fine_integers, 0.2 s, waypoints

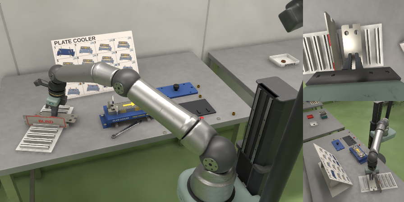R 529 -581 39, 22 -11 -97, -42 -91 0, 9. Camera 461 558 856, -27 -77 -57, -95 32 2
52865,-58100,3905,29873,-6644,3763,892

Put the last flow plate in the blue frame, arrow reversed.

51757,-58159,3706,30032,-6421,3749,949
